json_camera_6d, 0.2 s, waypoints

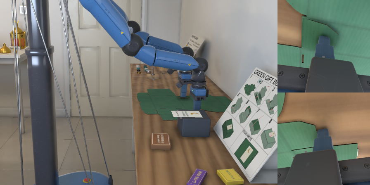R 270 93 1532, -2 96 27, 11 27 -96, 0. L 242 12 1786, -4 97 26, 11 26 -96, 0. Base. Camera 1304, 2 -96 -27
{"right": {"position": [0.270, 0.093, 1.532], "rotation": [0.994, -0.010, 0.113, 0.111, 0.267, -0.957], "gripper": 0.000}, "left": {"position": [0.242, 0.012, 1.786], "rotation": [0.993, 0.015, 0.116, 0.109, 0.261, -0.959], "gripper": 0.000}, "base": [0.000, 0.000, 0.000]}

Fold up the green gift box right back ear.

{"right": {"position": [0.270, 0.093, 1.540], "rotation": [0.994, -0.008, 0.113, 0.111, 0.269, -0.957], "gripper": 0.000}, "left": {"position": [0.242, 0.018, 1.789], "rotation": [0.993, 0.020, 0.118, 0.108, 0.266, -0.958], "gripper": 0.000}, "base": [0.000, 0.000, 0.000]}
